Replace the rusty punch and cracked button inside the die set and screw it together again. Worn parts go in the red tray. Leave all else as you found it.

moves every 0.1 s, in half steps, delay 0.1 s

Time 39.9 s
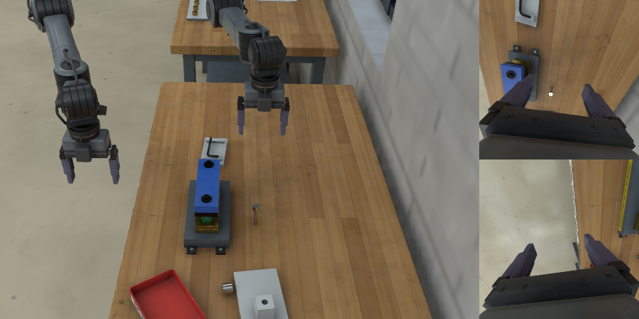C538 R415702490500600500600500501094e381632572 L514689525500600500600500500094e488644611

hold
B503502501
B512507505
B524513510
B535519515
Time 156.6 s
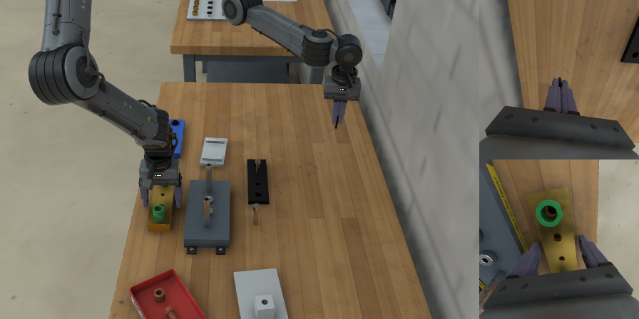C538 R450736507500600500400500499075e422613457 L570707565500600500401500510005e501644617

hold
R500500500500500500460
R502500500500500500490
R502500500500500500490
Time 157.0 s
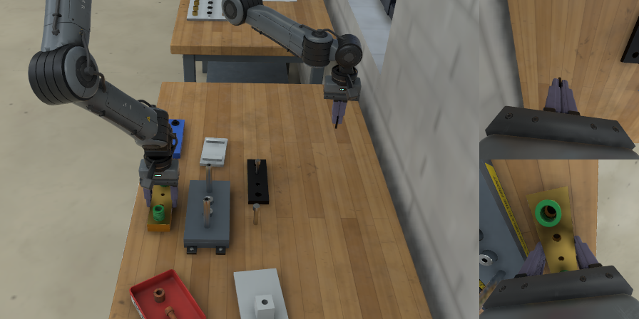C538 R450736507500600500400500499056e422613457 L570707565500600500401500510005e501644617

R502500500500500500490
hold
hold
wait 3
R500476500
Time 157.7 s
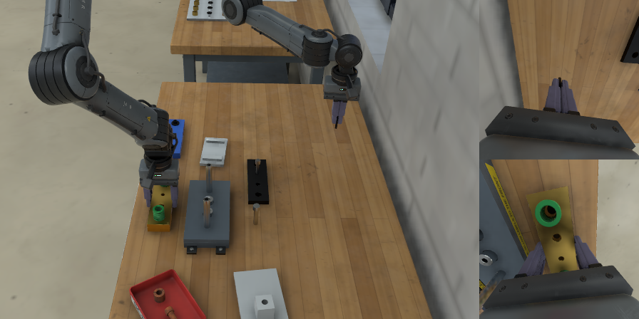C538 R450736507500600500400500499056e422613457 L570707565500600500401500510005e501644617

R502452500
R506434499
R510418495
R521416494e496464476
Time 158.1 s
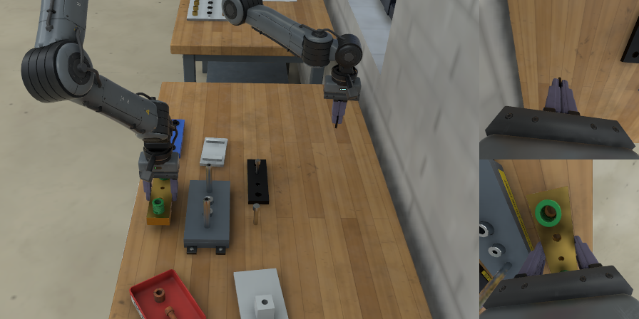C538 R451727507499600500400499499056e418608453 L570707565500600500401500510005e501644617

R533422491e510470481
R551426487e522474484
R566426482e537476487
R578434479e549478490
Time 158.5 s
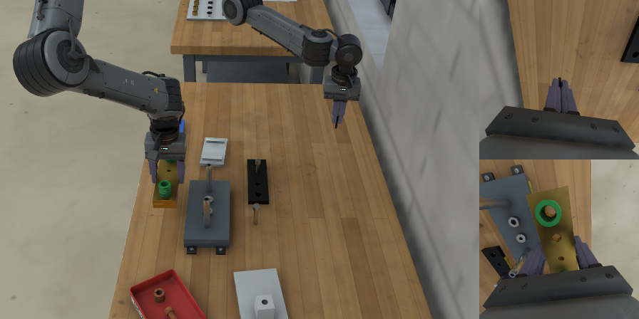C538 R459711505499600500400499499056e423602449 L570707565500600500401500510005e501644617

R582442477e555480493
R578454479e554484497
R570470480e548488500
R547494488e534496505
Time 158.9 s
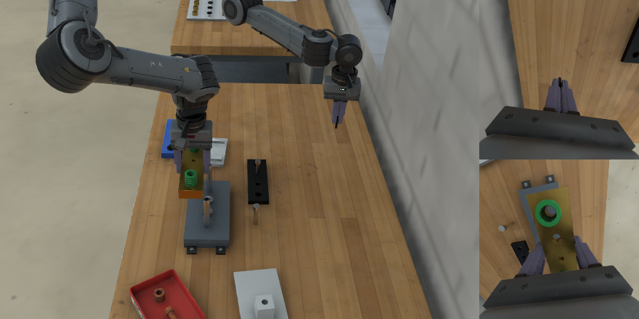C538 R476701500499600500400499499056e434599448 L570707565500600500401500510005e501644617

R527510492e517504508
R506508497e506504505
Re502500500
R502490498
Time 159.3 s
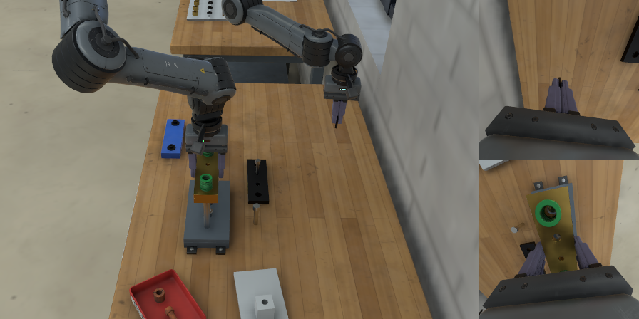C538 R481704499499600500400499499056e436601450 L570707565500600500401500510005e501644617

hold
hold
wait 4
R500496498
R500502498500502498500
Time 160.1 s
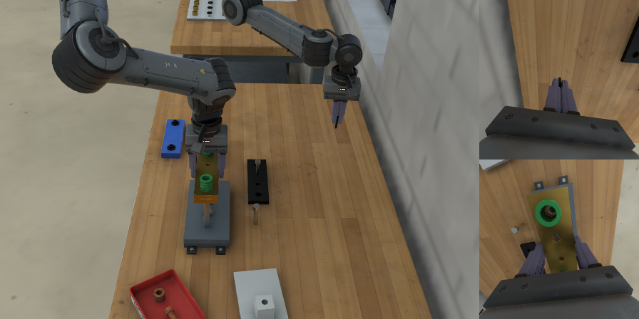C538 R481704499500600500400500499056e436601450 L570707565500600500401500510005e501644617

R500506500
R500512498500500500500
R502524498
R500536498e507516513
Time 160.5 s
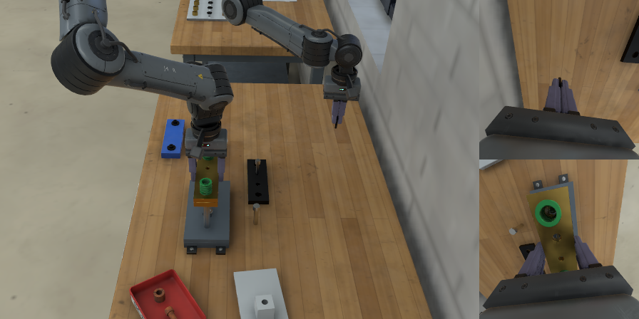C538 R481709499500600500400500499056e436603451 L570707565500600500401500510005e501644617

R500544498e509518515
R500548498e509520517
R500548498e508524519
R500544498e508522519
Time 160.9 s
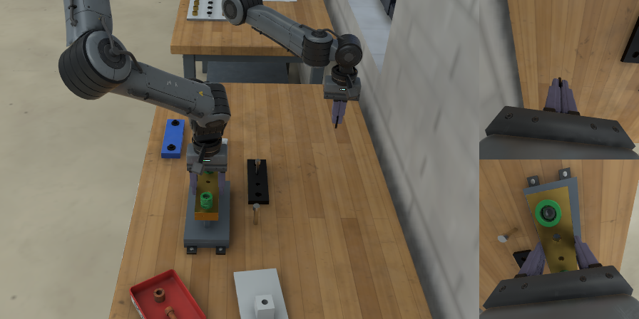C538 R481721499500600500400500499056e438608455 L570707565500600500401500510005e501644617

R500530498e507516515
R500516498e505510510
R500502498e504504504
hold
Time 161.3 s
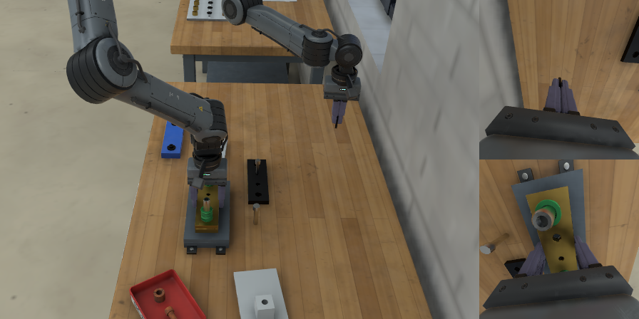C538 R481729499500600500400500500056e439611458 L570707565500600500401500510005e501644617

hold
R500490498500500500500
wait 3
R500500500500500500519
hold
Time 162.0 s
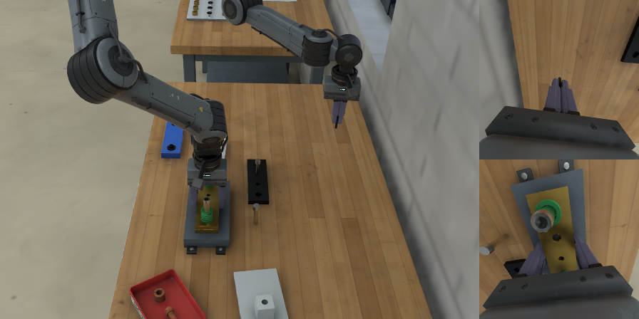C538 R481729499500600500400500500056e439611457 L570707565500600500401500510005e501644617

hold
hold
hold
hold
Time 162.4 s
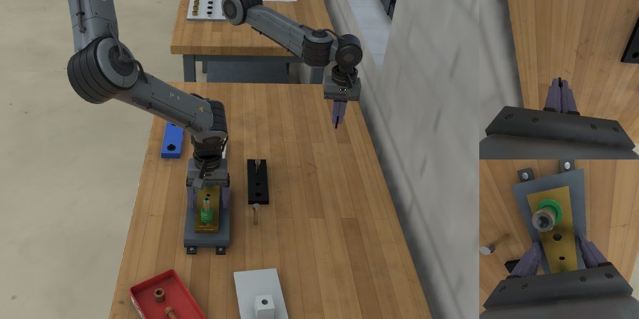C538 R481729499500600500400500500075e439611457 L570707565500600500401500510005e501644617

R498498500
R500480500
R500454498
R504434500
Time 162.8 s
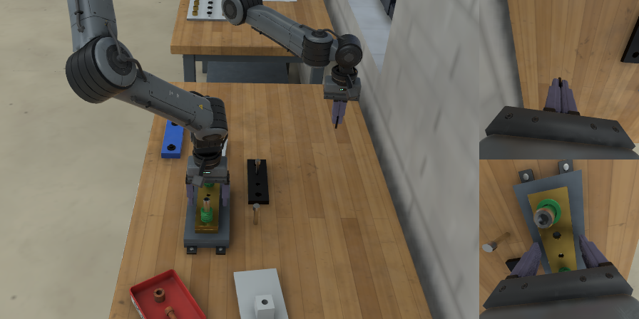C538 R481726499500600500400500500075e438610457 L570707565500600500401500510005e501644617

R509424509
R526428528
R544438548e553492509
R564458566e580504529
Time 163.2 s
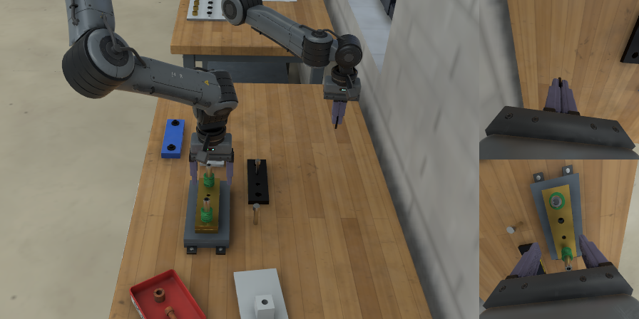C538 R486708505500600500400500500075e442605454 L569707564500600500401500510005e501644617

R577480579e592518550
R581496586e592524567
R579504585e588522574
R568516570
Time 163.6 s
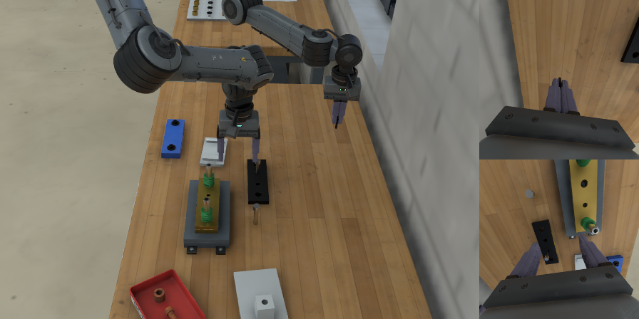C538 R504706523500600500400500500075e462609468 L570707565500600500401500510005e501643617

R551526555
R537538539
R526548526
R515556515
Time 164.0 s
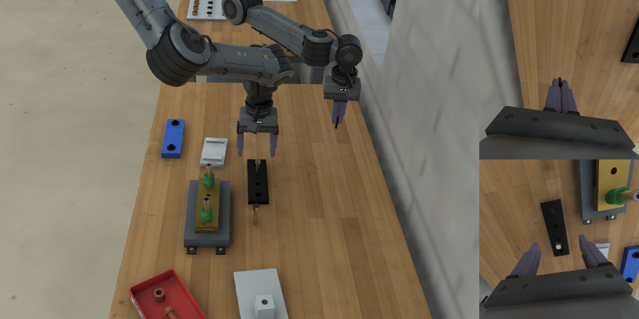C538 R513715532499600500400499500075e470614480 L570707565500600500401500510005e501643617

R507560507
R502556502
R500546500
R500528500
